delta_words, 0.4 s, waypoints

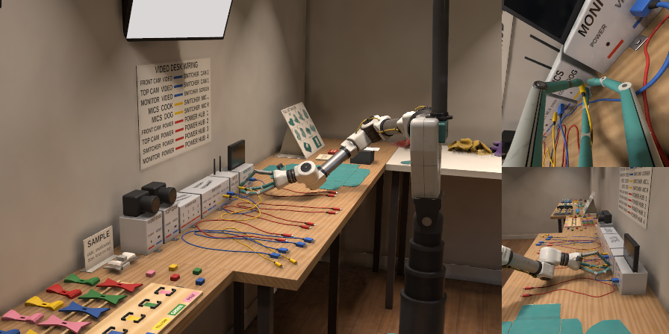R -33 681 2579, -95 28 16, 28 96 -3, 11, tips 0 -13 198, 10 5 199, -10 7 201. Base. Camera 717, 0 22 98, 100 0 0

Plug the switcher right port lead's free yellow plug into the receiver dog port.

R left 2 away 1 close 11t500503500i500500500m504494498 B500500500
